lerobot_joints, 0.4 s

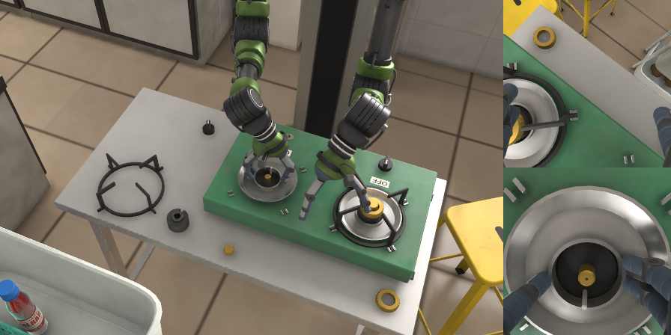R joints -36 31 75 38 -92 103, 528 187 104, 9 4 -99, 46 -89 0, 67, tips 0 -43 145, 12 41 147, -12 40 147. L joints 23 13 118 25 -91 117, 568 410 205, 27 32 -91, 77 -64 0, 126, tips 0 75 145, 12 -74 147, -12 -74 147. Torso joints 647. Base. Camera 1209 673 1211, -48 -38 -79, -63 77 1
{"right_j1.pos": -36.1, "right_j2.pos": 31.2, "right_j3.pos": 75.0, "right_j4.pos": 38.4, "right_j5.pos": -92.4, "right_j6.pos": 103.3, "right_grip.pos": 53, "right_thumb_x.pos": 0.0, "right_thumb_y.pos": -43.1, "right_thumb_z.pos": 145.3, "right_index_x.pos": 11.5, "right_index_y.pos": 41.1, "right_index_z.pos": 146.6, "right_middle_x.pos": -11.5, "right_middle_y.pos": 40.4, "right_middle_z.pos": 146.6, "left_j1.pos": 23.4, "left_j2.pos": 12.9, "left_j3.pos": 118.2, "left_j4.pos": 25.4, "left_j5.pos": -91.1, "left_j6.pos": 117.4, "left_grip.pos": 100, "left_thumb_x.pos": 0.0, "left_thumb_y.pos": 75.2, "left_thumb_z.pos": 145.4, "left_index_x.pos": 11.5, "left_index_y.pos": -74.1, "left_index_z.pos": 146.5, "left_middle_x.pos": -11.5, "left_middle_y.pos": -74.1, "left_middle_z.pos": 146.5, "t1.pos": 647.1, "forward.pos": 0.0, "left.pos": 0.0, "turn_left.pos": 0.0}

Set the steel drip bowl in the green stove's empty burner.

{"right_j1.pos": -36.1, "right_j2.pos": 30.9, "right_j3.pos": 74.2, "right_j4.pos": 38.4, "right_j5.pos": -91.5, "right_j6.pos": 102.6, "right_grip.pos": 41, "right_thumb_x.pos": 0.0, "right_thumb_y.pos": -29.0, "right_thumb_z.pos": 144.2, "right_index_x.pos": 11.5, "right_index_y.pos": 29.3, "right_index_z.pos": 145.6, "right_middle_x.pos": -11.5, "right_middle_y.pos": 28.6, "right_middle_z.pos": 145.6, "left_j1.pos": 23.4, "left_j2.pos": 12.9, "left_j3.pos": 118.2, "left_j4.pos": 25.4, "left_j5.pos": -91.1, "left_j6.pos": 117.4, "left_grip.pos": 100, "left_thumb_x.pos": 0.0, "left_thumb_y.pos": 75.2, "left_thumb_z.pos": 145.4, "left_index_x.pos": 11.5, "left_index_y.pos": -74.1, "left_index_z.pos": 146.5, "left_middle_x.pos": -11.5, "left_middle_y.pos": -74.1, "left_middle_z.pos": 146.5, "t1.pos": 647.1, "forward.pos": 0.0, "left.pos": 0.0, "turn_left.pos": 0.0}
